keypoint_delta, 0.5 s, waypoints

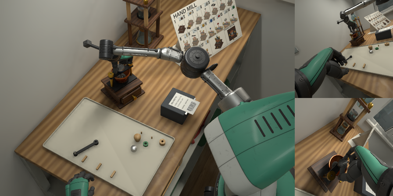R -123 986 965, 0 100 1, 46 0 89, 19, tips 17 22 107, 17 67 109, 6 45 63, -10 42 56, -22 41 51. L -201 1036 452, 13 83 54, 20 51 -84, 16, tips 15 -32 124, 21 -62 125, 4 -62 125, -13 -63 122, -28 -65 109. Base. Camera 2004, -1 78 63, 100 1 0

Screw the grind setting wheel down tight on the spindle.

R499502498495501499509501501t500497500i500502500m500500500r500500500l500500500 L500500500501502497499497504t500500500i500500500m500499500r500499500l500501500 B500500500
